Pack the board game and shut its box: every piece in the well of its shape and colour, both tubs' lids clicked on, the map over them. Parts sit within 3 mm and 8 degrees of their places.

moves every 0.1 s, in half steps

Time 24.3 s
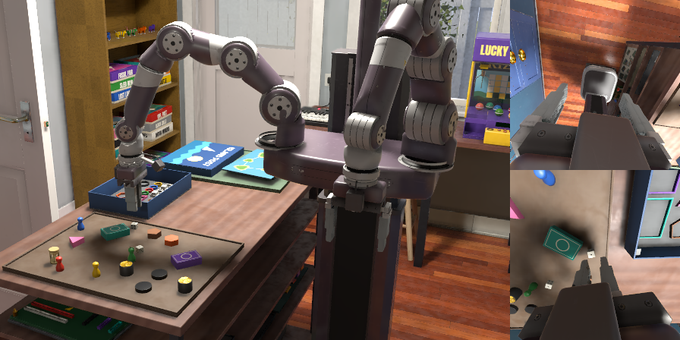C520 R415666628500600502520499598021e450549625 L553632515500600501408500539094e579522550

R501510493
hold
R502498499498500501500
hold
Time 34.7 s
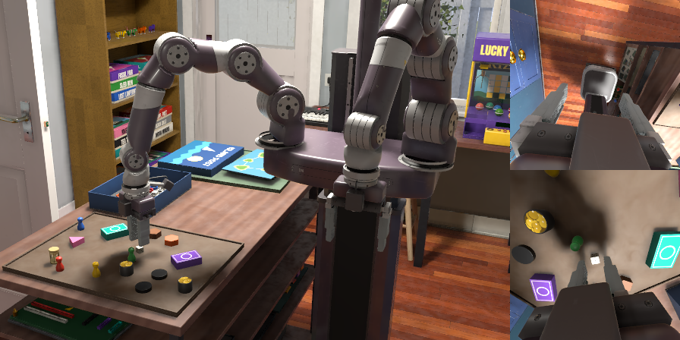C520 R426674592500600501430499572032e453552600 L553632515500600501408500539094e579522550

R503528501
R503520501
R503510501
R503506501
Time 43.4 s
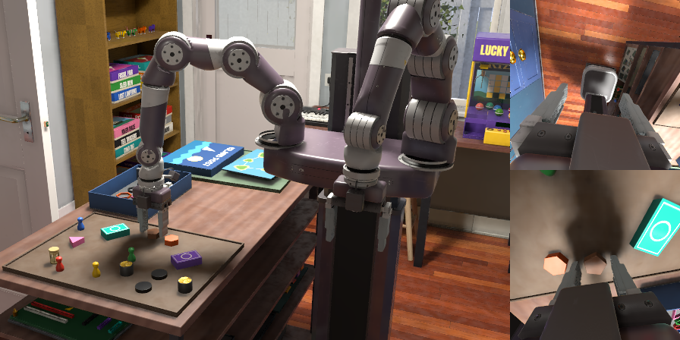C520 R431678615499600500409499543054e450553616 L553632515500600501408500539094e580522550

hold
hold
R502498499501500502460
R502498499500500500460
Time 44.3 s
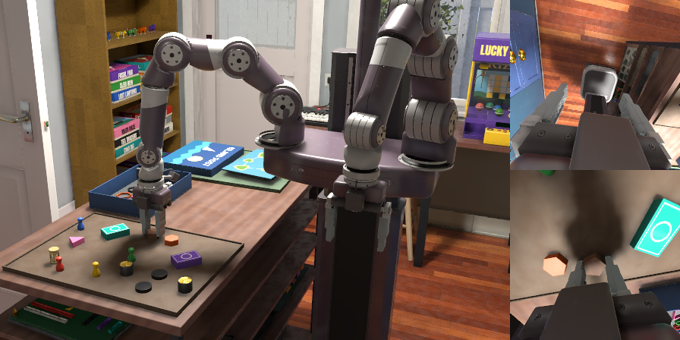C520 R431678615499600501410499543037e450553616 L553632515500600501408500539094e580522550

hold
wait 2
R503476501
R501450502
R499422513
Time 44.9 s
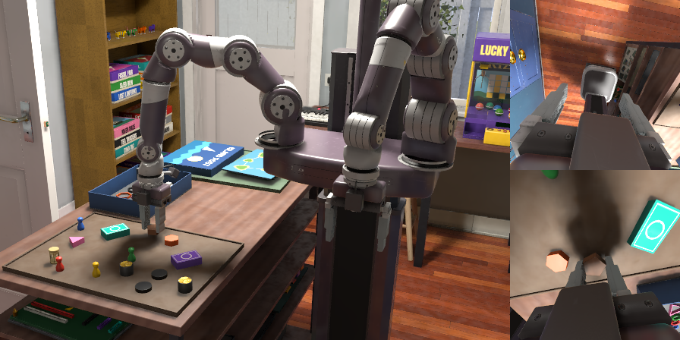C520 R431673616499600501410499543037e452549616 L553632515500600501408500539094e580522550

R499410529
R493424559500498500500
R489448586
R486472605500496500500
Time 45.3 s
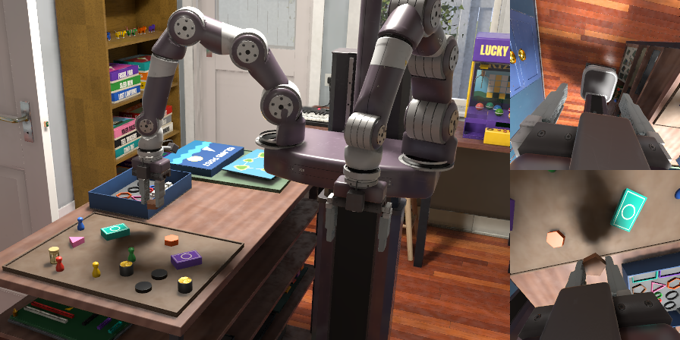C520 R429659626499600500409499541037e458538624 L553632515500600501408500539094e579522550

R485488609502496499500
R486498611
R486500611502498499500
R486502611502496499500
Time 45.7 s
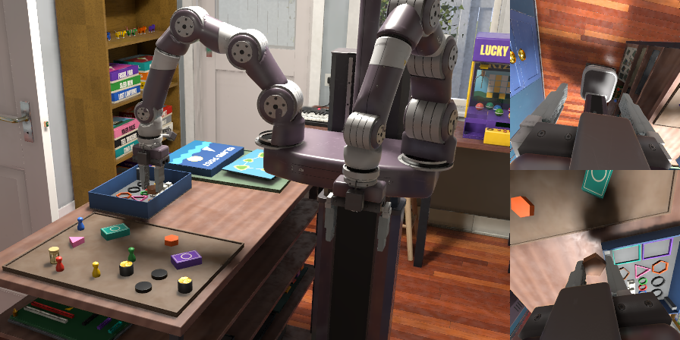C520 R426657649500600500408500539037e459539639 L553632515500600501408500539094e580522550

R484504612
R486512611503498501500
R486520605501498502500
R491530581501498502500
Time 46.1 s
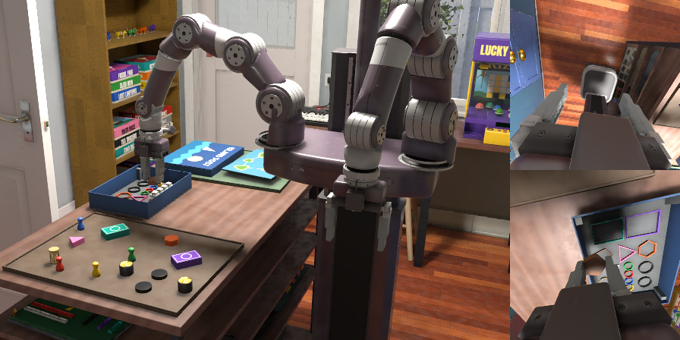C520 R423660671500600500407500537037e459546652 L553632515500600501408500539094e580522550

R495534552503498501500
R499522524
R501508508
hold
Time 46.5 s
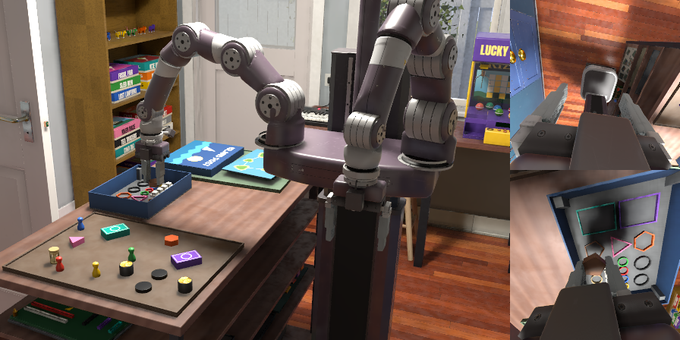C520 R422664678499600501407499537037e458551656 L553632515500600501408500539094e580522550

hold
R500516500
R500536500
R502546499
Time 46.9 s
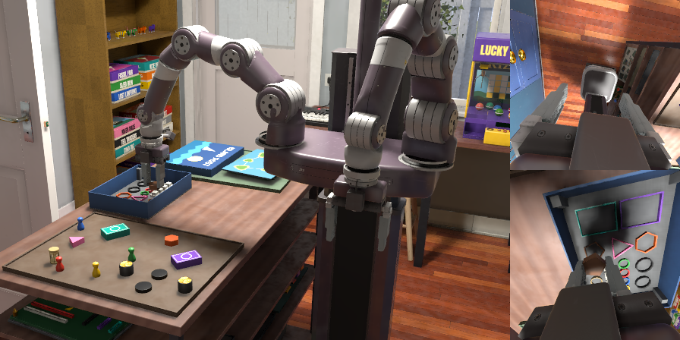C520 R422668678500600501407499537037e456554657 L553632515500600501408500539094e580522550

R502546499
R502536499
R502526499
R503516501
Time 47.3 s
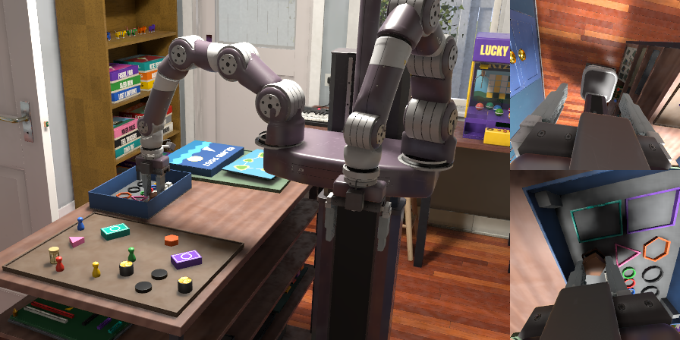C520 R421676678499600501407499537037e454561658 L553632515500600501408500539094e580522550

R504512500
R502506499
R502506499500500500510
R502504499500500500509
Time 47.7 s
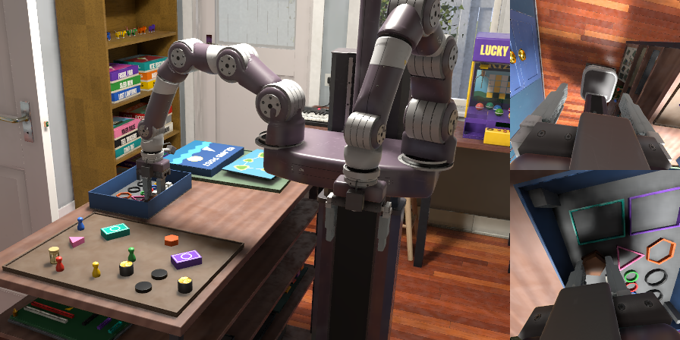C520 R422679678499600501407499537046e454563658 L553632515500600501408500539094e580522550

hold
hold
hold
hold
R500472500
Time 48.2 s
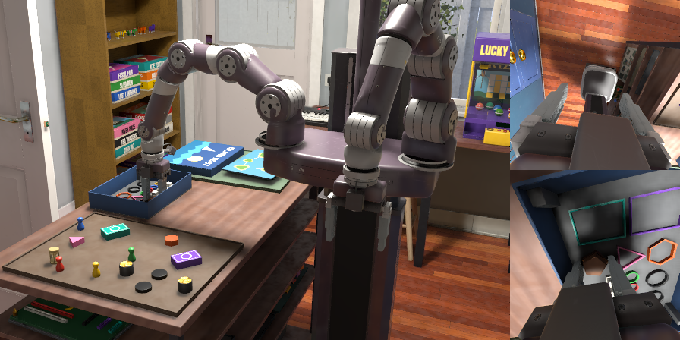C520 R422679678500600501407499537046e454563658 L553632515500600501408500539094e580522550

R502446499
R504418490500502500500
R510408472498506501506
R519424441496514501500
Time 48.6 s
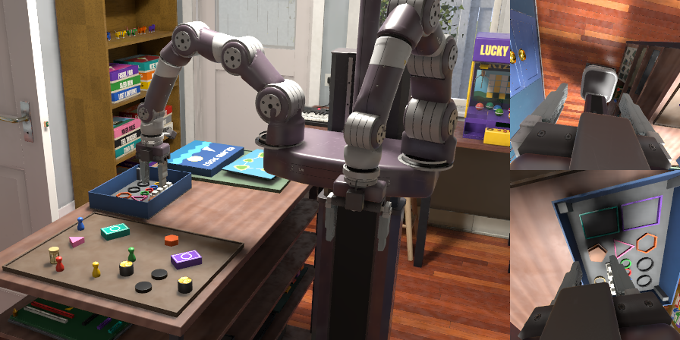C520 R423663674498600501408498539052e458550655 L553632515500600500408500539094e580522550

R530452413496520501500
R536478395496524500500
R535490389494526500500
R537496388494526502500
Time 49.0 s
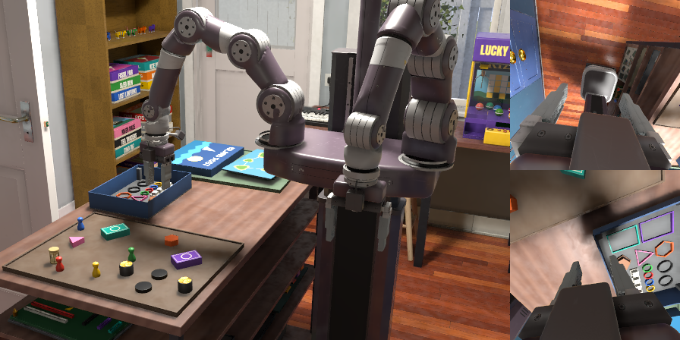C520 R429658653497600498416498555052e461540644 L553632515500600501408500539094e580522550

R538498390494526502500
R538500390494524502500
R538500390494524502500
R536502391494526502500
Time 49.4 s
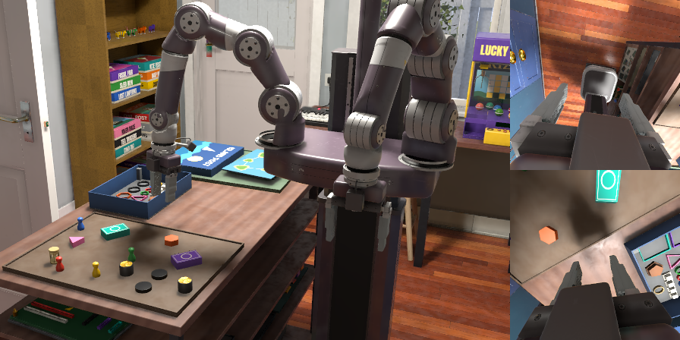C520 R437659630494600496427498568052e462536631 L553632515500600500408500539094e580522550

R536506391494526502500
R537514393495524504500
R533524399495524504500
R526534425496518501500
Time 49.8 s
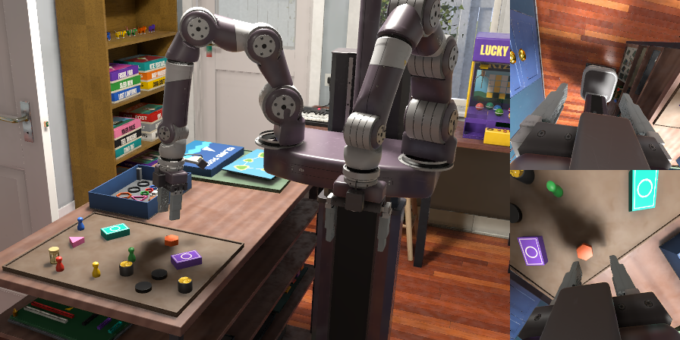C520 R443663609491600496440498580052e466538615 L553632515500600501408500539094e579522550

R516538455496510501500
R507526480
R502510495498502501500
hold
